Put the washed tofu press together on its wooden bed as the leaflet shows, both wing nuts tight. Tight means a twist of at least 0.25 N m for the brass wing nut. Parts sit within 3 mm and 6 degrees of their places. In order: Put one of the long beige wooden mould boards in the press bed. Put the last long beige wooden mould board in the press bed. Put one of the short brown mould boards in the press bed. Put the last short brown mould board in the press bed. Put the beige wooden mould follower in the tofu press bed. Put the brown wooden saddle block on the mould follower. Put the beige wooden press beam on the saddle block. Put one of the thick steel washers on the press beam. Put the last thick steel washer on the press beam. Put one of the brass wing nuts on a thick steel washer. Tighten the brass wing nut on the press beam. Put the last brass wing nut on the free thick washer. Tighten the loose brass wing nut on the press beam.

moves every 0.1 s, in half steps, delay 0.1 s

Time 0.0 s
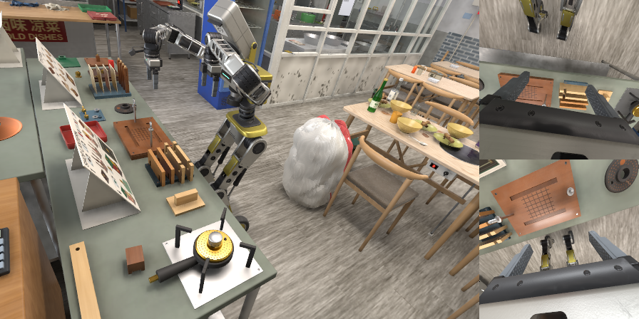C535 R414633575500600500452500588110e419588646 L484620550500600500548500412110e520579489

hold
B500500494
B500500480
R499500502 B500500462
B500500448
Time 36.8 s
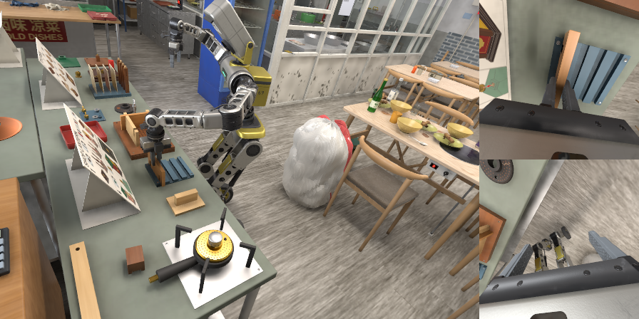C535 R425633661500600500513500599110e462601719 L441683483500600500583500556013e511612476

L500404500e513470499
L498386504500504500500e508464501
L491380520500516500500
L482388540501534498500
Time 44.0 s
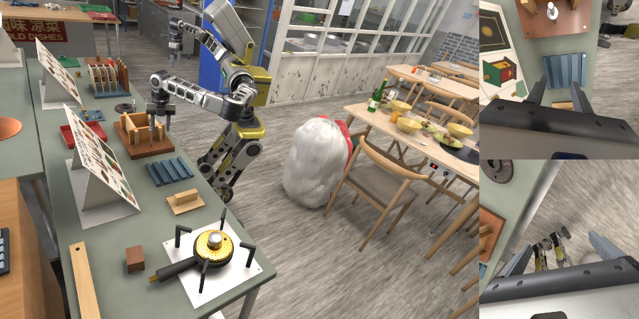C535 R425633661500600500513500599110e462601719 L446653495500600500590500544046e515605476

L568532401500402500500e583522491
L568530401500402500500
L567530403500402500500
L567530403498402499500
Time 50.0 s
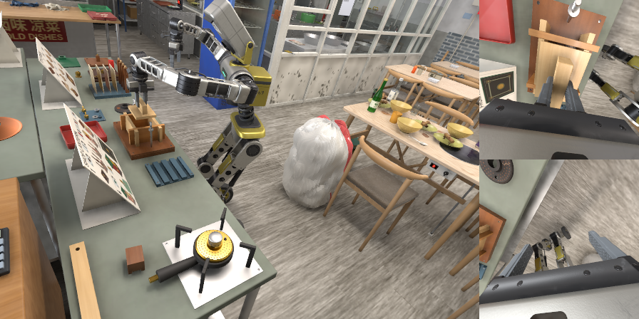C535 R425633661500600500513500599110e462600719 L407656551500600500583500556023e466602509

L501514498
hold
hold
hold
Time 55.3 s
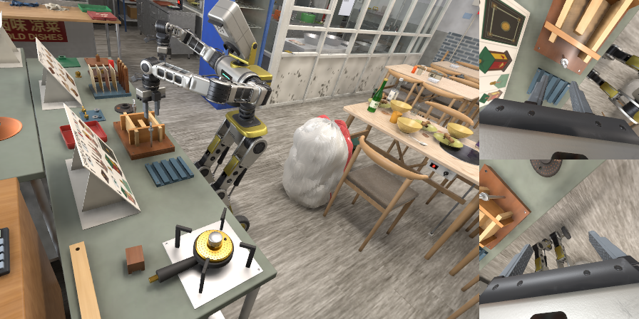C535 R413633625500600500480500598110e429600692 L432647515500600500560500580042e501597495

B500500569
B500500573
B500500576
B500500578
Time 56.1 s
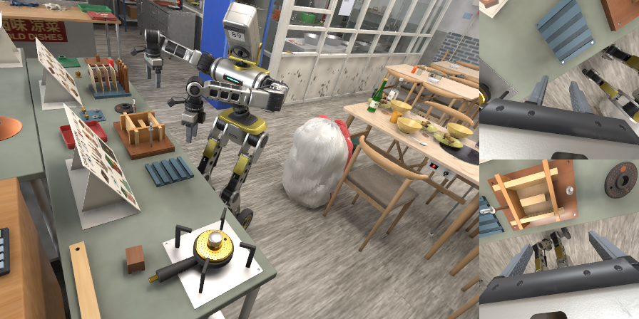C535 R417633571500600500437500578110e400600638 L484647482500600500517500598042e555597496

B500500585
B500500585
B500500584
B500500583
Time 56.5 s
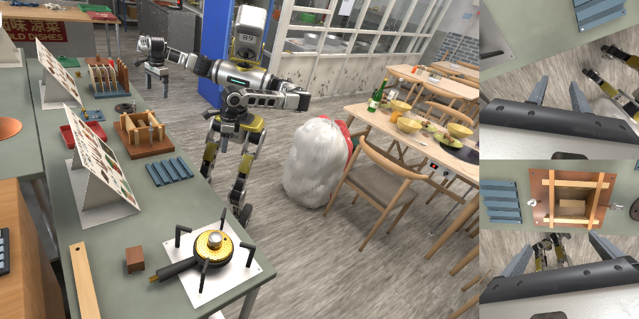C535 R429633544500600500419500559110e396600604 L518647475500600500491500600042e582597507

B500500582
B500500580
B500500578
B500500575
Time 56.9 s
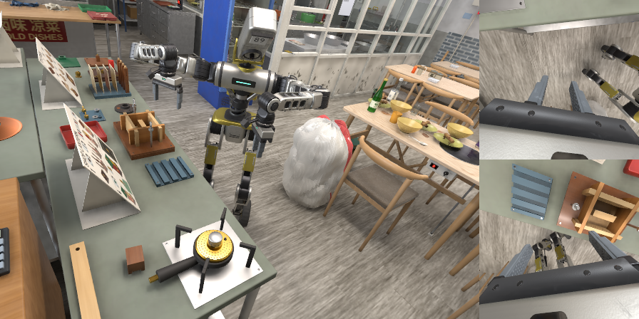C535 R448633522500600500407500538110e401600572 L550647477500600500467500594042e605597524

B500500572
L498500499 B500500569
B500500565
B500500561
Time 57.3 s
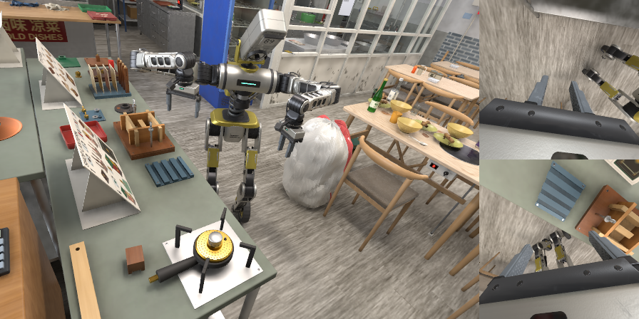C535 R467633507500600500401500517110e411600547 L577647485500600500448500585042e620597542

R497500501 B500500556
B500500552
B500500547
B500500542
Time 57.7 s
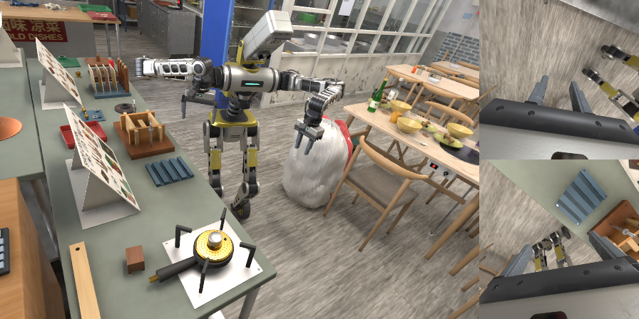C535 R482633500500600500400500503110e419600533 L594647493500600500436500577042e628597555

L498500499 B500500537
B500500531
B500500525
B500500519
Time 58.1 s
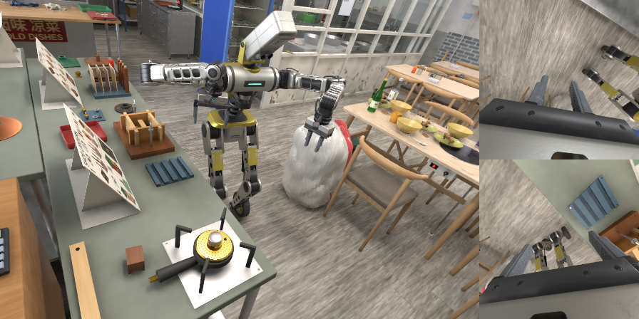C535 R494633495500600500400500491110e430600519 L606647502500600500428500569042e633597568

B500500513
R497500501 L498500499 B500500507
hold
hold
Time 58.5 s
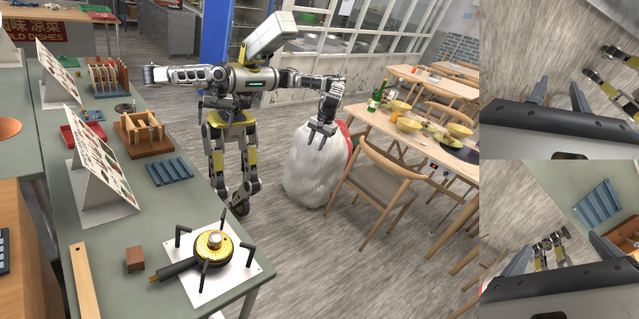C535 R497633495500600500401500489110e432601517 L608647504500600500426500567042e634597571

hold
hold
B503500503
B512500513
B525501528
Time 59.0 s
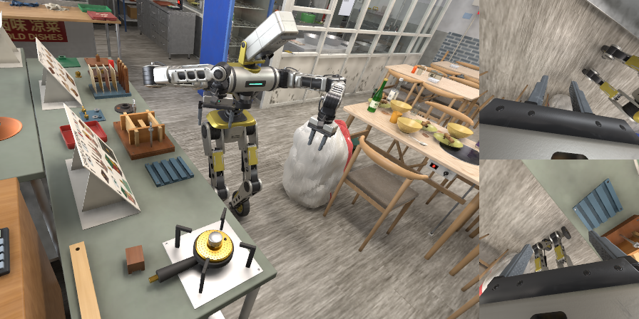C535 R499633493501600500401500487110e434601514 L610646504500600499425501566042e636597571

B539502543
R506502496 L505504498 B550502555
L504502500 B557503562
B560503566
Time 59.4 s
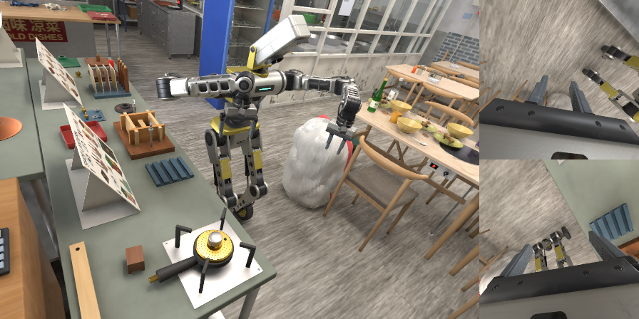C535 R529633472500600500404500472110e461600483 L637647500500600500415501553042e651597571

B559504565
B555503561
B548503553
B537502542
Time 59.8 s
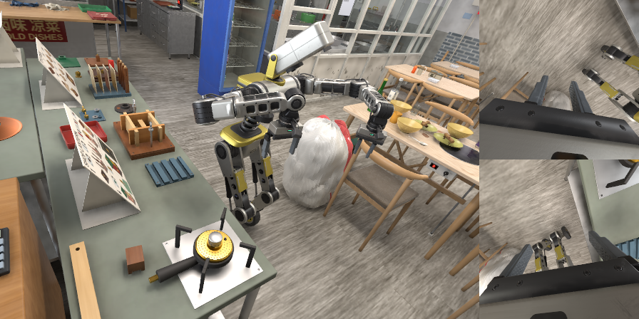C535 R567633455500600500411500455110e498600452 L668647502500600500407500537042e668597575

B524501527
B510500511
R493498501 L494498499 B503500498
B504500488
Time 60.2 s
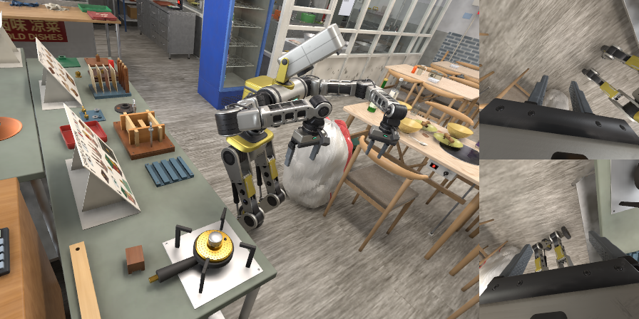C535 R577633451500600500413500450110e509600446 L676647503500600500405500533042e673597576

B510500480
B516499473
L502500496 B521499465
B525499457
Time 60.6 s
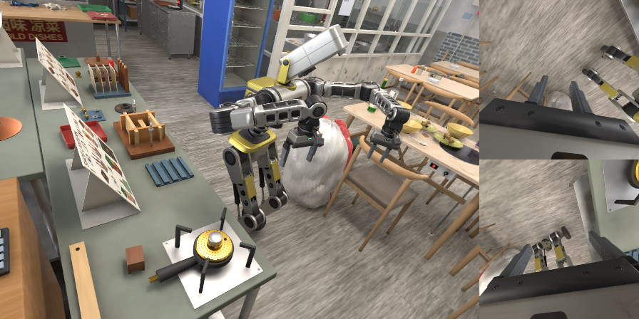C535 R572633446500600500409500458110e503601446 L675647490500600500408500540042e678597562

R498500499 B529499450
B532498444
B535498438
L498500499 B538498433
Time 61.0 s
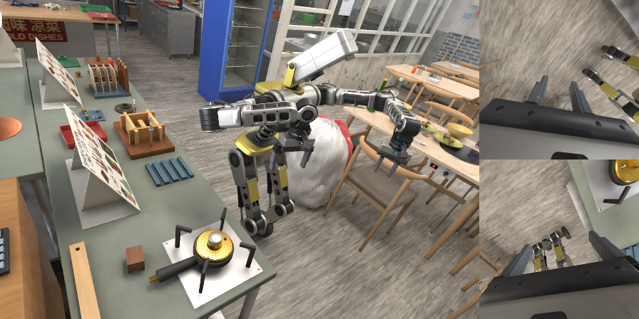C535 R562633436500600500404500474110e494601448 L671647462500600500416500555042e685597532

B540498429
B542497425
L498500499 B544496422
R498502499 B545496419
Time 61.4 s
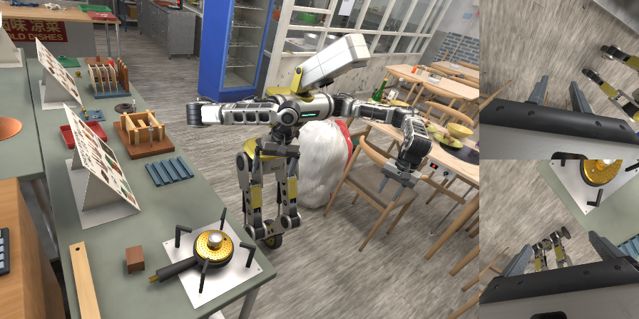C535 R545633426500600500400500496110e482601453 L657647426500600500431500572042e688597491

B545497418
B546497418
B546497419
B545496420
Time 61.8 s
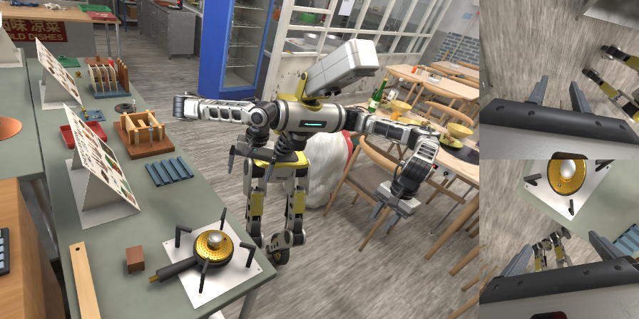C535 R528633420500600500402500518110e473601459 L637647396500600500449500586042e682597458

B543497422
B541497426
B539497430
B537498434
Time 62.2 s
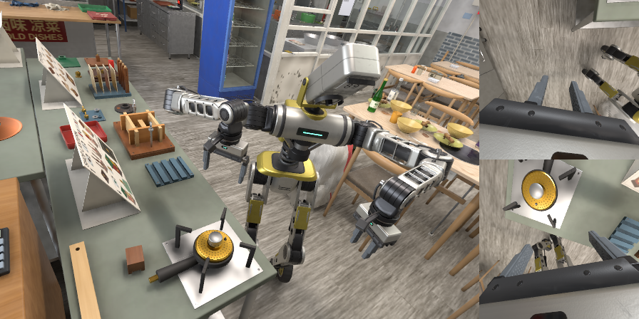C535 R506633418500600500410500543110e462601471 L605647366500600500472500596042e662597410

B534498439
B531499445
B527499452
B523499459
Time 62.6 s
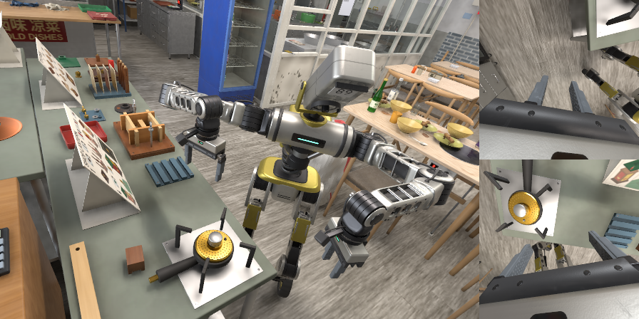C535 R491633420500600500418500558110e457601480 L580647352500600500489500599042e644597385

L502500501 B519499466
B514500474
R503498499 B510500483
R503498499 L504500500 B505500491
